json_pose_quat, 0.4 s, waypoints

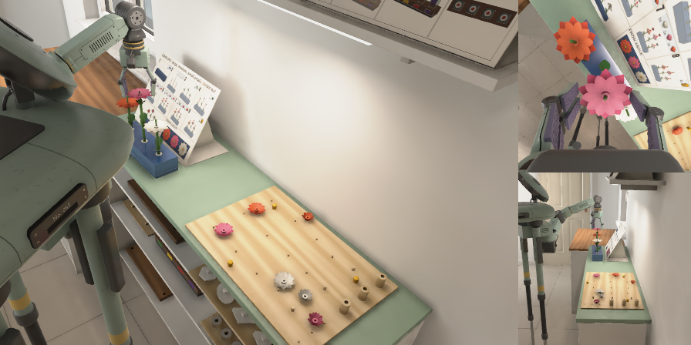R 747 144 256, 1 0 -100, 37 -93 0, 79. Base. Camera -362 -563 878, 78 19 -59, 29 -95 7
{"arm": {"position": [0.747, 0.144, 0.256], "rotation": [0.001, 0.982, 0.191, 0.004], "gripper": 0.079}, "base": [0.000, 0.000, 0.000]}

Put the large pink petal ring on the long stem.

{"arm": {"position": [0.747, 0.144, 0.246], "gripper": 0.076}}
